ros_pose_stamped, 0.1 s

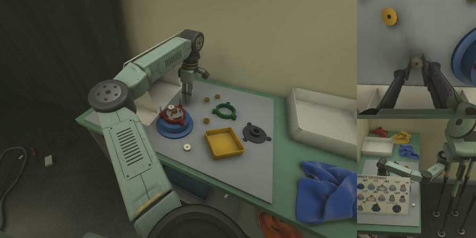R 787 155 50, -1 0 -100, -99 10 1, 23. Base. Head 18 45. Camera 234 25 459, 67 22 -71, 31 -95 0
pose: {position: {x: 0.7867, y: 0.1551, z: 0.0500}, orientation: {x: 0.669, y: -0.743, z: -0.004, w: 0.003}}
gripper: {position: 0.0234}
base: {forward: 0.0000, left: 0.0000, turn_left: 0.000}
head: {pan: 0.314, tilt: 0.786}

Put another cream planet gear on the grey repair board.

pose: {position: {x: 0.7899, y: 0.1557, z: 0.0363}, orientation: {x: 0.655, y: -0.756, z: -0.003, w: 0.000}}
gripper: {position: 0.0154}
base: {forward: 0.0000, left: 0.0002, turn_left: 0.000}
head: {pan: 0.313, tilt: 0.786}
